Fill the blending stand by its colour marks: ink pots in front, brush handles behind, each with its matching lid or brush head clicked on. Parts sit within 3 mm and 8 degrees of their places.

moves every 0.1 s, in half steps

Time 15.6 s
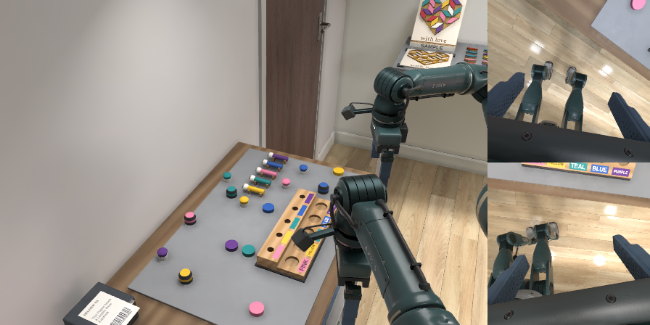C534 R573654468499600501511499599110e642612496 L538659382500600501511499599110e553614309

hold
B500499501
B500496502
B499493504
B499489507
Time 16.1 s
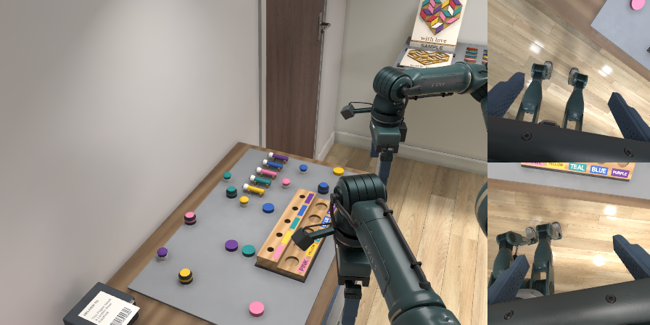C534 R573654470499600501510499599110e642612497 L538659383500600501510499599110e554614310

B499486509
B499483511
B499479512
B498476514
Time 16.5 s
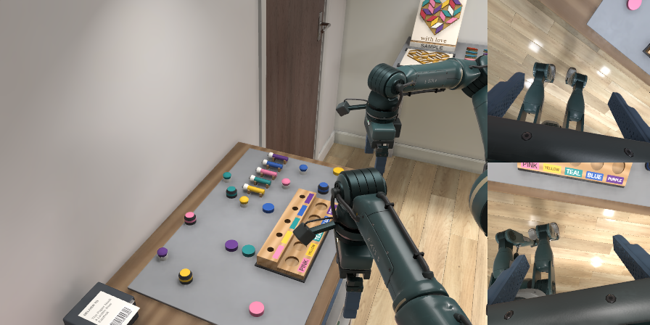C534 R571653475499600501507499600110e639612505 L539659387500600501507499600110e557614314

B498474516
B498472518
B498469519
B498467521
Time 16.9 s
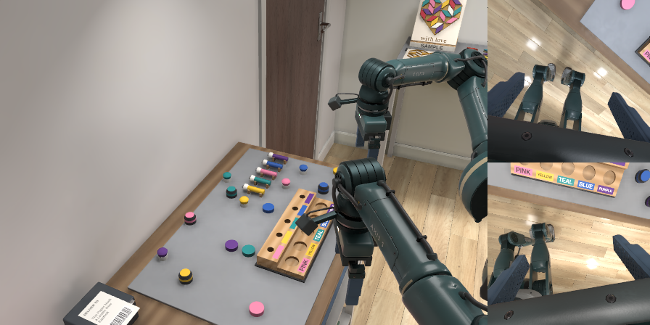C534 R567654483499600501502499600110e633612517 L541659394500600501502499600110e563614322

B498465522
B498464522
B498463522
B498463523
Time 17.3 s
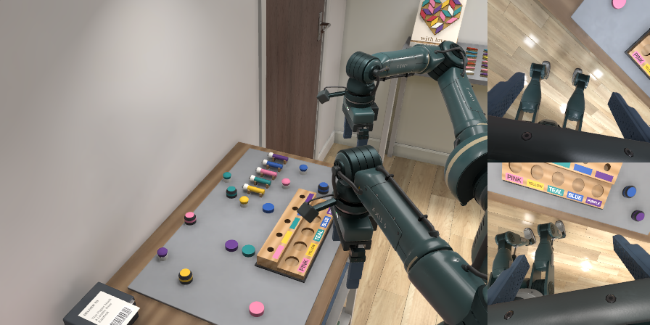C534 R562654494499600501495499600110e626612532 L542659402500600501495499600110e568614333

B498462524
B498462524
B497462523
B497463523
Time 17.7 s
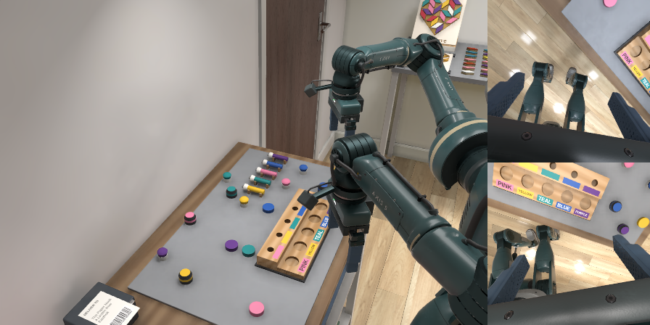C534 R556654504499600501487499599110e616612547 L542659412500600501487499599110e574614344

B498464522
B498466521
B498467520
B498469520
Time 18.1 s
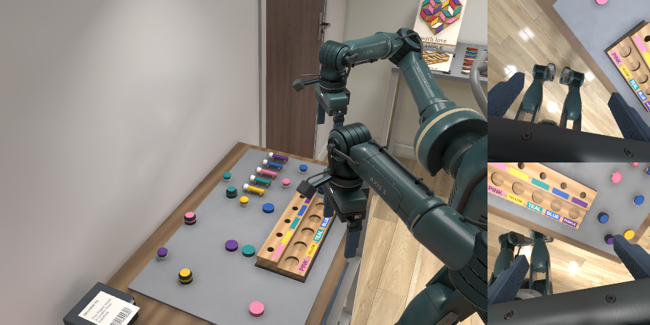C534 R550654512499600500482499598110e607612560 L542659419500600501481499598110e578614355

B498471518
B498473517
B499476515
B499479513
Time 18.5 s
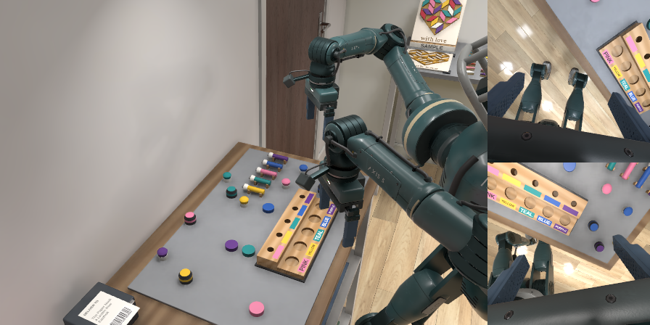C534 R544654520499600500476499597110e599612570 L541658427499600501476499597110e581614364

B499482511
B499485509
B499488507
B499492505
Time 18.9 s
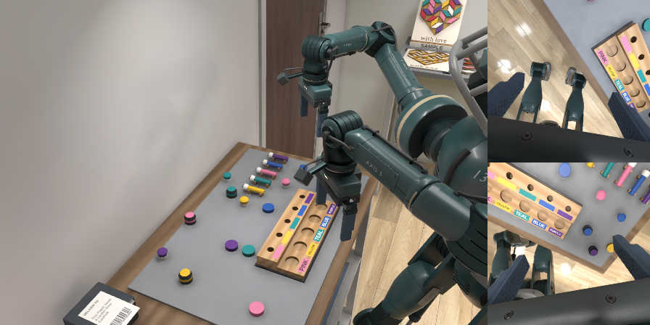C534 R541654524499600500473499596110e594612575 L541659431499600501473499596110e582614369

B499496503
hold
hold
hold
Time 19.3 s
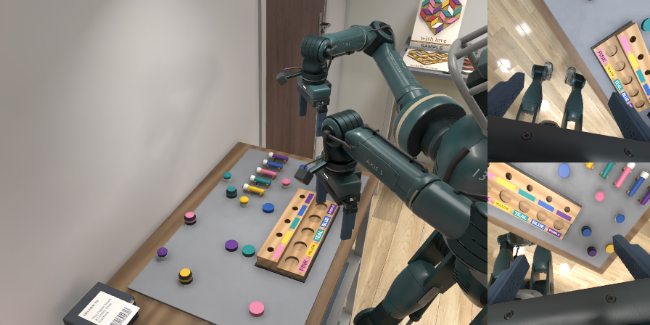C534 R540654525499600500472499596110e594612576 L541659431499600501472499596110e583614369

hold
R508520510500506500460 L507500490
R516540518500510500460 L513500477
R521556522500512500460 L520500464
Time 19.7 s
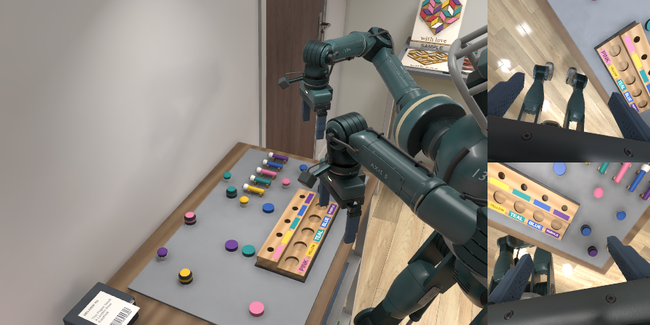C534 R543660527499600500477500597092e594618579 L543659428499600501472499596110e584614367

R519568523500514500460e513568528 L526500454
R519572520500512500462e524552522 L531500445
R521572519500512500500e539512511 L537498439
R521574522500514500500e552474502 L539500433
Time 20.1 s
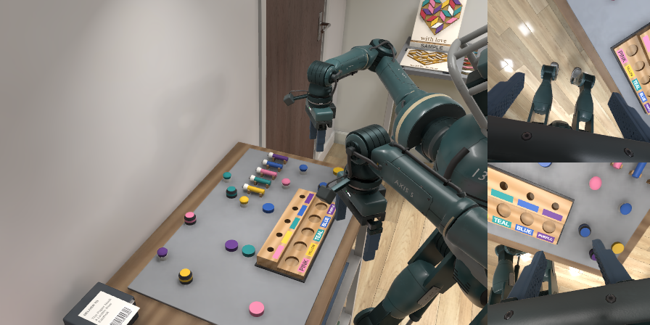C534 R546674531499600500485500599060e600628584 L549659417499600501472499596110e591616355

R524580524500516500500 L542500427
R524584524500516497500 L542500427
R524586524500516497500 L539500433
R522586526500516500500 L531500445
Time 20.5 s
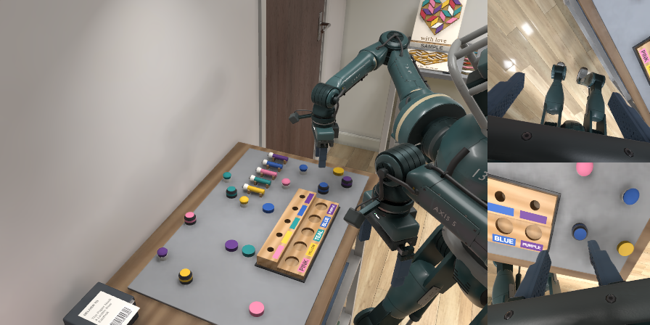C534 R551692537500600500497500600049e608622583 L558659401499600501472499596110e603619342

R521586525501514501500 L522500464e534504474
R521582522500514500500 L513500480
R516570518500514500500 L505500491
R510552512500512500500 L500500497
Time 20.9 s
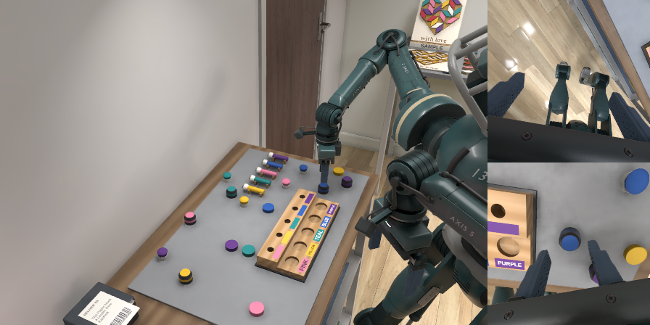C534 R556712542500600500509500600049e608621583 L562659396499600501472499596110e608620338

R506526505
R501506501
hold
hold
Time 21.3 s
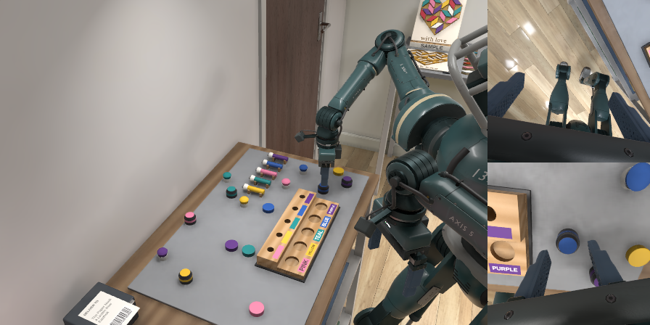C534 R556714542500600500511500599049e607621583 L562659396499600500472499596110e608620338

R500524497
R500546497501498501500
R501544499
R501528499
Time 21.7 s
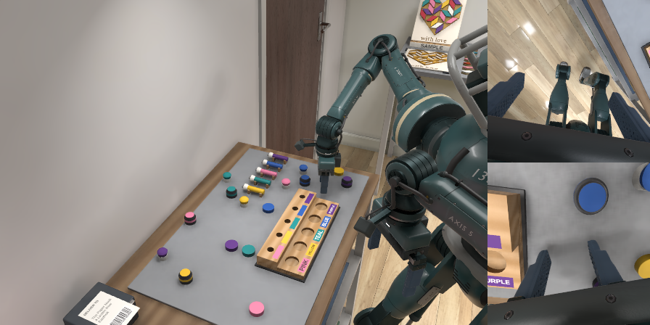C534 R556722542499600501510499600049e603625584 L561659396499600500472499596110e608620338

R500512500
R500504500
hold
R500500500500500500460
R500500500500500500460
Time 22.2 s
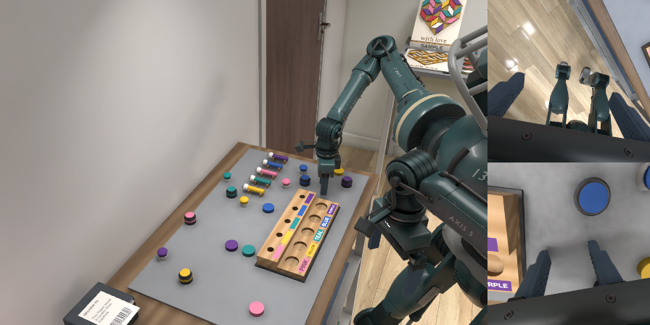C534 R556723542499600501510499600048e603626584 L562659396499600501472499596110e608620338

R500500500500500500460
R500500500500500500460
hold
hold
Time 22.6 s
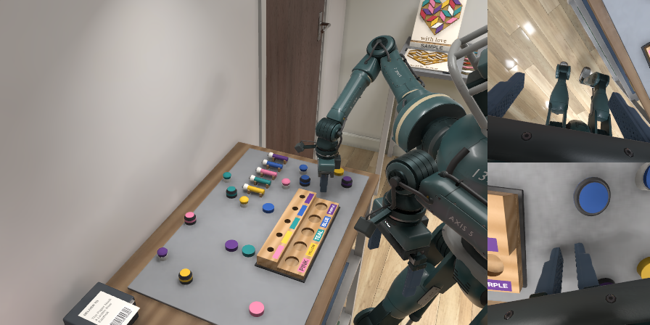C534 R556723542499600501510499600012e603626584 L562659396499600500472499596110e608620338

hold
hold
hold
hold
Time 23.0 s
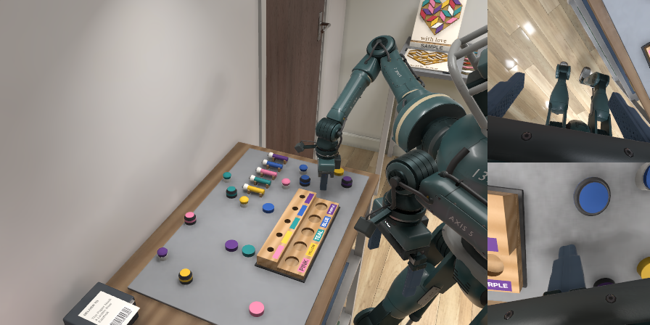C534 R556723542499600501510499600000e603626584 L562659396499600500472499596110e608620338

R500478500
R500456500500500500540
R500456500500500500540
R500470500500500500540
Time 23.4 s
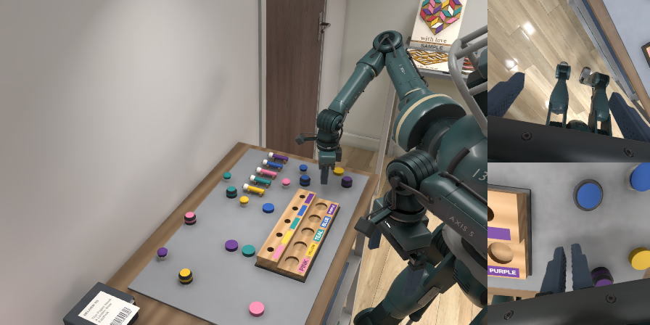C534 R556715542499600501510499600013e606622583 L562659396499600501472499596110e608620338

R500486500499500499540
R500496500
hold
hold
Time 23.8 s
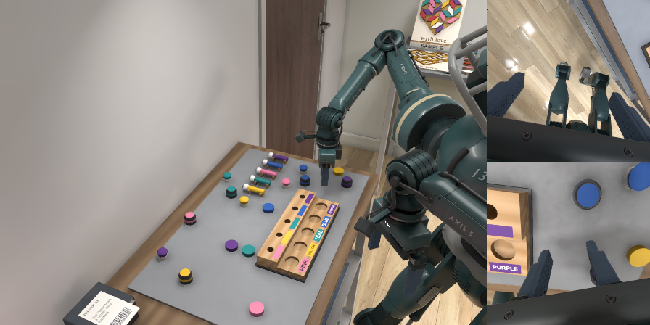C534 R556714542499600500510500600049e607621583 L562659396499600500472499596110e608620338

hold
hold
R488490510
R471482523
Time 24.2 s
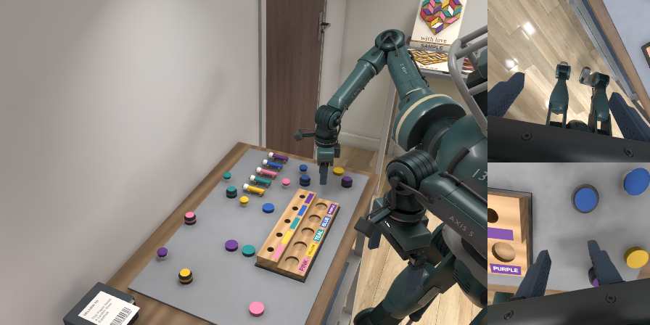C534 R554712543499600500510500600049e607621583 L562659396499600501472499596110e608620338

R455488535
R445498542
R452510538503500500500
R466518528
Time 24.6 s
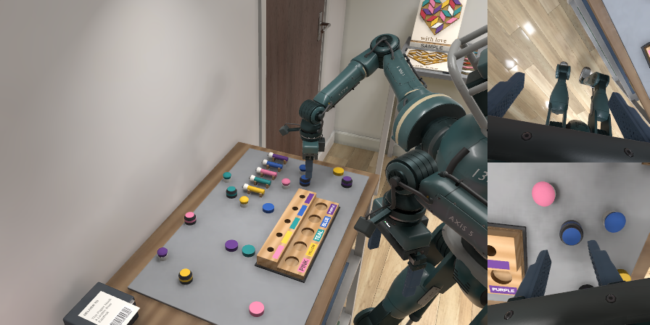C534 R544713551500600501510499600049e604624584 L561659396499600500472499596110e608620338

R481512515
hold
R500500500
hold
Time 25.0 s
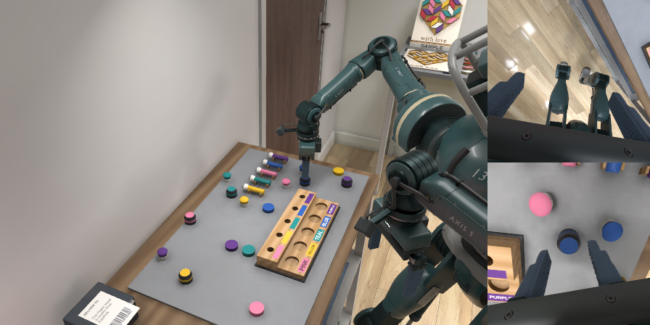C534 R543714553500600501510499600049e603626584 L562659396499600501472499596110e608620338

R500504500
R500524500
R501544499
R501542499
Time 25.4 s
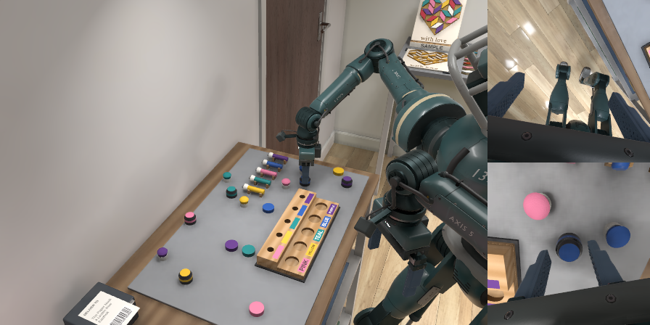C534 R543720552500600502510498600049e601628584 L561659396499600501472499596110e608620338

R501528501
R500512500
hold
R500500500
R500500500500500500460
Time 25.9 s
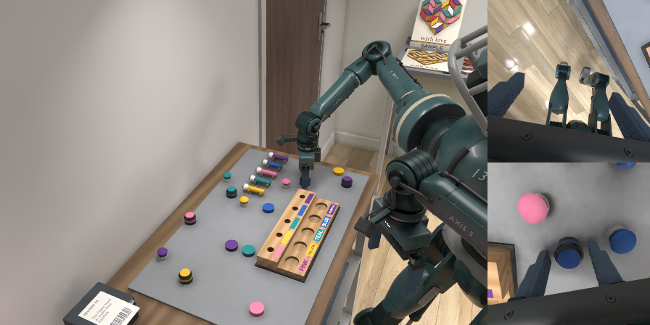C534 R543723553500600502510498600049e599630584 L561659396499600501472499596110e608620338

R500500500500500500460
R500502500500500500460
R500502500500500500461
hold
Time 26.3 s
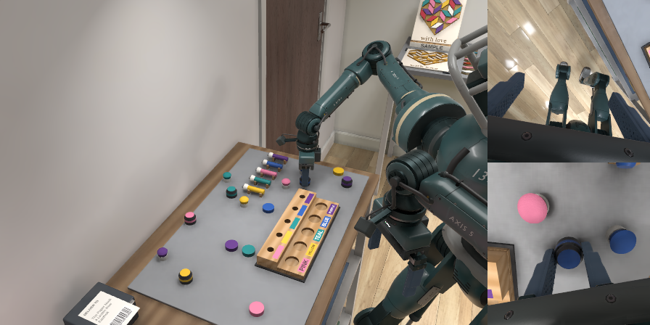C534 R543723553500600502510498600033e599630584 L562659396499600501472499596110e608620338

hold
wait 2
R500476494
R501452484
R502444459
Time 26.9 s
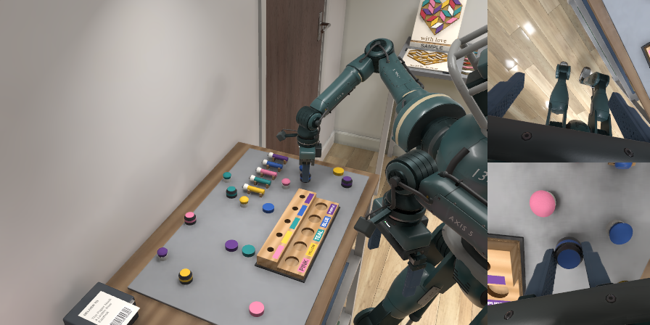C534 R543716550500600502510498599033e601628584 L562659396499600500472499596110e608620338

R503448432
R501456419
R502464415
R504468412
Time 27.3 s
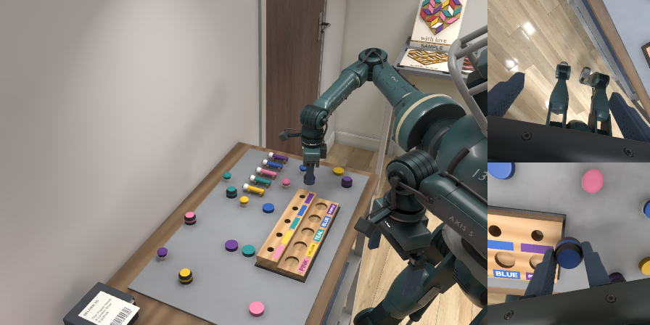C534 R543707534499600502510498599033e596635585 L562659396499600500472499596110e608620338

R503470411
R502478409e421618471
R502490409e416614456
R502516415
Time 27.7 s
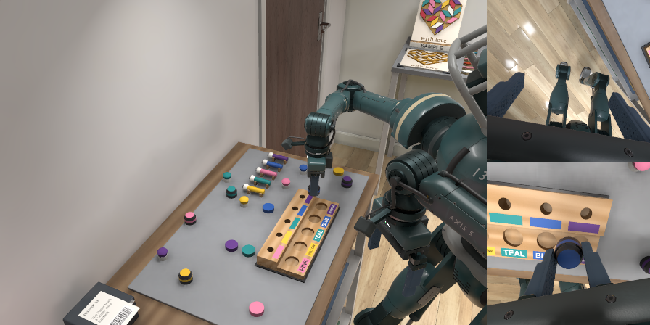C534 R544703511499600501511499599033e579659579 L561659396499600500472499596110e608620338

R502542426
R504554455
R502554480
R503534494
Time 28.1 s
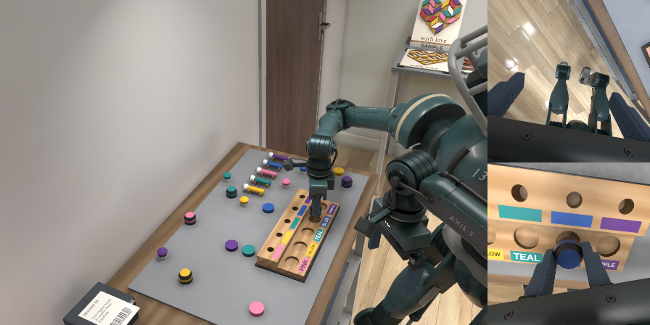C534 R544714503500600501511499599033e572672571 L562659396499600500472499596110e608620338

hold
R500500500
hold
R499502501
R497512500
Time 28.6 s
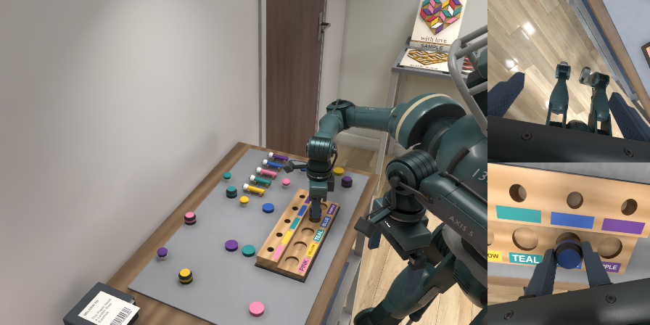C534 R544715503499600501511499599033e572672571 L561659396499600500472499596110e608620338

R499520499
R500522500
R500520500
R500514500
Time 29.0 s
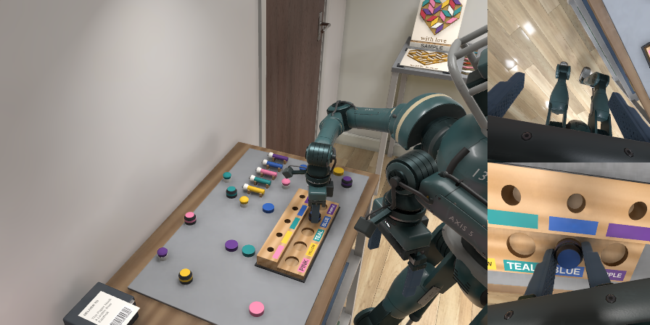C534 R544719503499600501511499599033e573673571 L562659396499600501472499596110e608620338

R500508500500498500514
R500504500
hold
hold
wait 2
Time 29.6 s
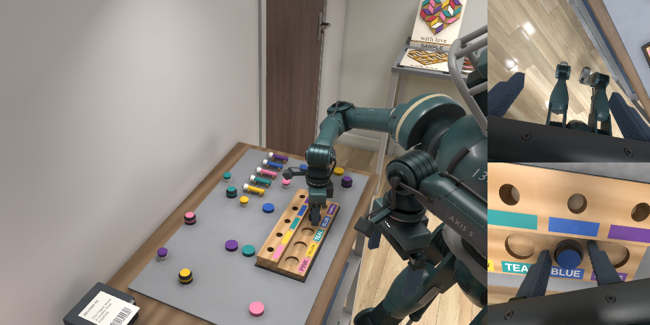C534 R544720503500600501510499599047e573673571 L562659396499600501472499596110e608620338

R500476500500502500500
R496452502500504500503
R478446512500512500500
R456454522500522500500
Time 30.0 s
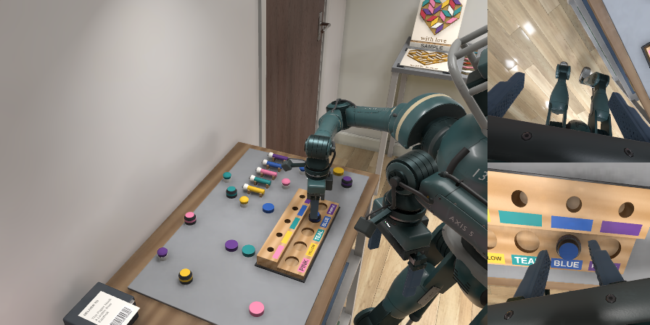C534 R543714503499600501513499599050e572671571 L562659396499600501472499596110e608620338

R439476531500528500500
R432498536500528500500
R428510537500528500500
R428516537500528500500
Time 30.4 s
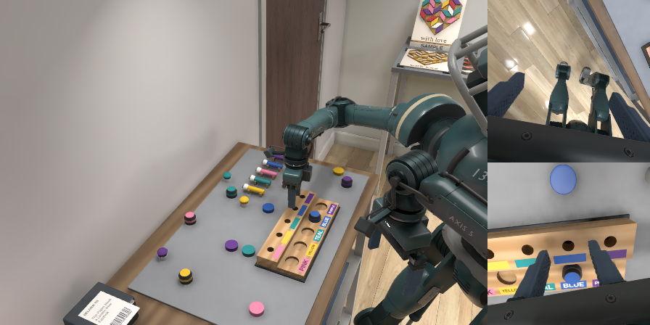C534 R527710511500600501536499593050e571670571 L562659396499600500472499596110e608620338

R429520536501528501500
R434522534500528503500
R447522528499526501500
R463522520500522500500
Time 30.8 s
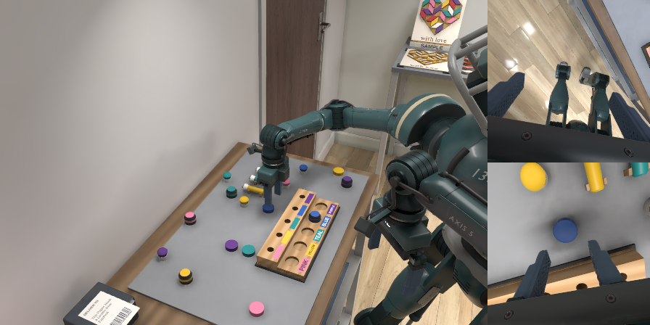C534 R514715519500600500555500584050e569672568 L561659396499600500472499596110e608620338

R481514509501512501500
hold
R500500500
hold
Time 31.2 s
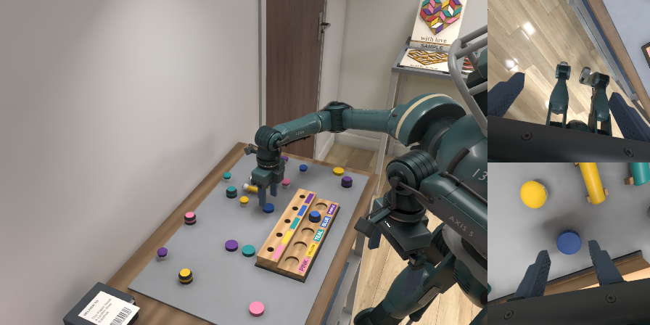C534 R511716520500600501559499581050e568672568 L562659396499600501472499596110e608620338

R500504500
R500524500
R500542500
R500540500
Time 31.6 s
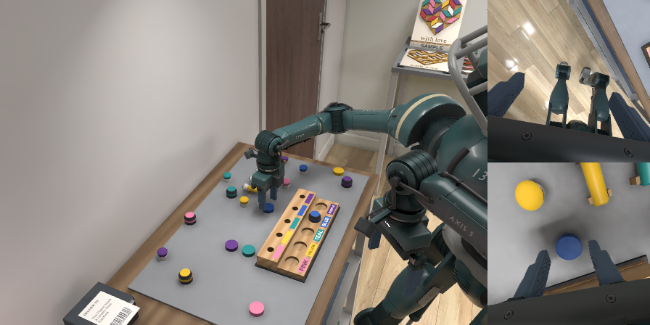C534 R511721520500600501559499581050e569674568 L562659396499600501472499596110e608620338

R500528500
R501514499
hold
hold
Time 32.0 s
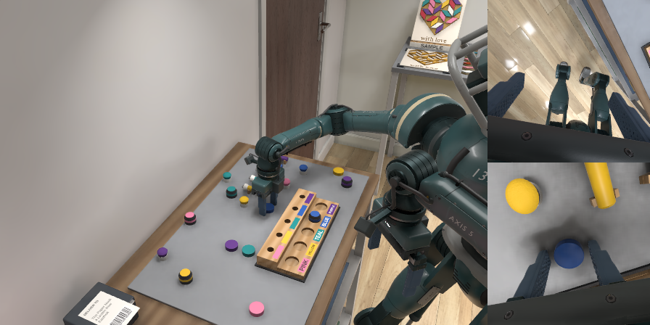C534 R511725520500600501559499581050e569675567 L562659396499600501472499596110e608620338

R500500500500500500460
R500500500500500500460
R500500500500500500460
R500500500500500500464
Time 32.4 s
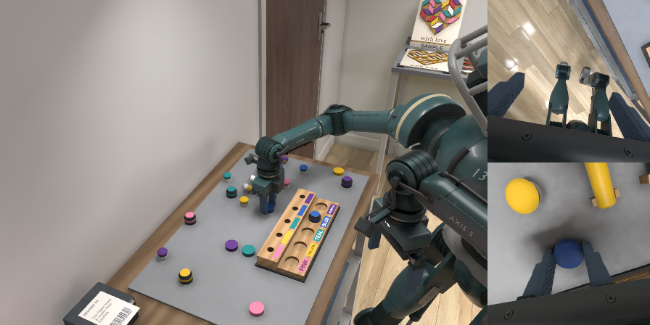C534 R511725520500600501559499581035e569675567 L562659396499600501472499596110e608620338

hold
hold
R503472500500502500500
R510444495500504500500
R536436481500506500500
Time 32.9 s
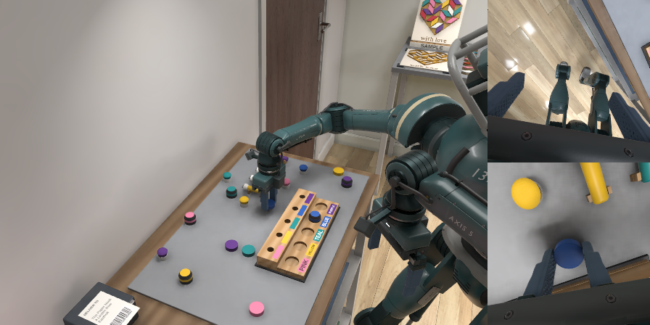C534 R512721520500600501560499580035e569673568 L561659396499600500472499596110e608620338

R561440469500510500500
R576456461500510500500
R583472457499510499500
R588486454500512497500
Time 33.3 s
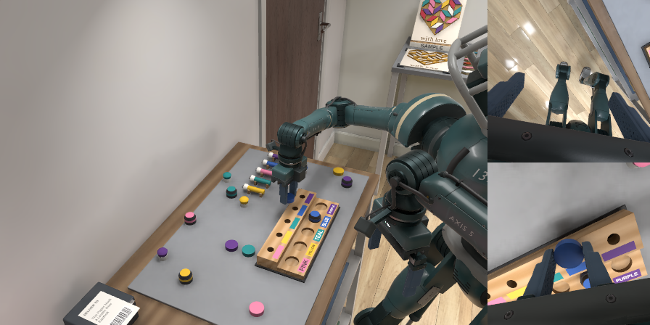C534 R525710512498600501565500576035e571670571 L562659396499600501472499596110e608620338

R587496455500512497500
R572512463499510499500e503500503
R550526475499508499500e503500500
R525520488500506500500
